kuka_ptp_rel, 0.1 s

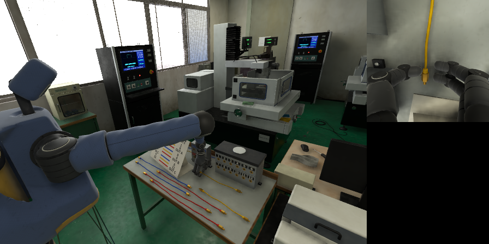R joints 94 29 -127 81 -56 9 -37, 861 -258 864, -1 0 -100, -100 0 1, 25, tips 0 -24 159, 15 23 160, -15 23 160. Torso joints 836. Base. Camera -15 -938 1787, 67 63 -40, 66 -74 -7

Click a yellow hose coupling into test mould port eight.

PTP_REL {A1 -0.17, A2 -0.02, A3 -0.02, A4 -0.14, A5 0.11, A6 -0.05, A7 -0.08}
